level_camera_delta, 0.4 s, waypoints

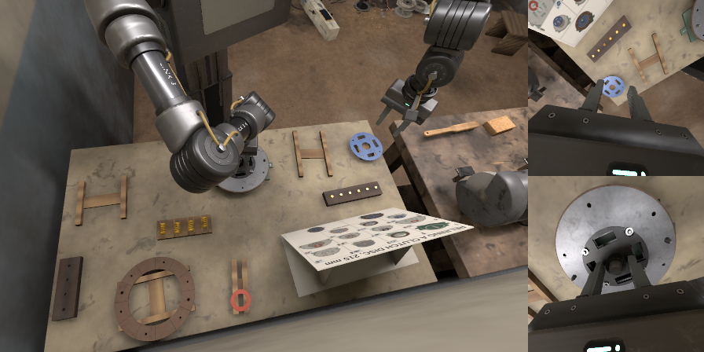R -10 814 471, -1 100 0, -100 -1 -1, 42. L 394 569 458, 0 100 0, -77 0 64, 43. Base. Camera 878, 8 89 45, 100 -9 0

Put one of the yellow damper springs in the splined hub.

R499481497500500500500 L500500500 B500500500
